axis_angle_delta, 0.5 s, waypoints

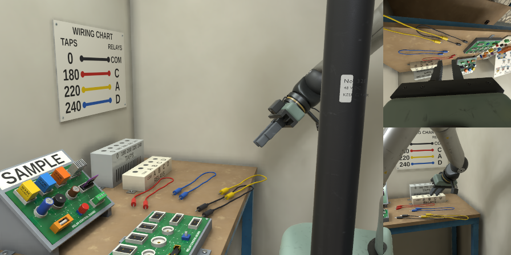R 358 294 148, -37 62 -69, -92 -34 18, 22. Base. Camera -525 201 343, 94 30 -18, 30 -95 0

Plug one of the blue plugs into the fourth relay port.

position: -1.5 13.2 -4.8; rotation: 0.09 -0.20 0.98 38.9
base: 0.0 0.0 0.0
